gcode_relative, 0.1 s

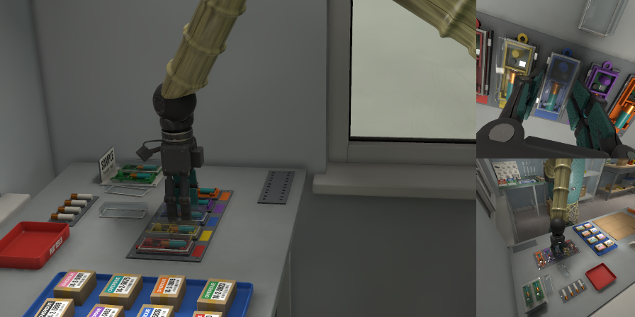R 797 -358 38, 0 0 -100, 18 -98 0, 49. Base. Camera 188 883 655, 34 -87 -35, -94 -35 -4

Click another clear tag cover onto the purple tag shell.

G91 G1 X1.6 Y-0.3 Z8.1
